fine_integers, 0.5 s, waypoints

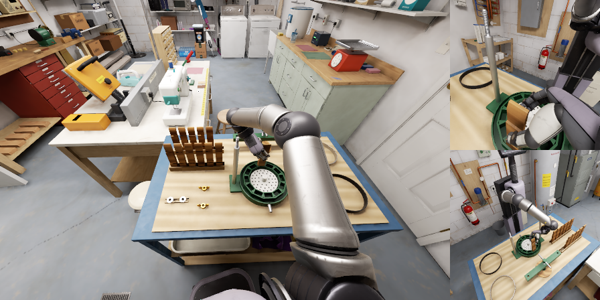R 496 -306 1017, 2 -64 -77, -99 11 -12, 37, tips 8 7 104, 17 56 105, 4 56 105, -8 34 55. Base. Head -16 47. Camera 128 -23 1500, 65 -18 -73, -27 -96 0
49577,-30637,101713,17034,-19775,7377,3692,821,677,10379,1748,5631,10524,374,5626,10526,-819,3379,5544,0,0,0,-2763,8241

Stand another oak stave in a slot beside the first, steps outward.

49468,-30548,105985,16265,-20715,7004,2678,1221,1527,10480,1962,5584,10475,541,5587,10478,-821,3362,5557,-61,20,-1,-2763,8241
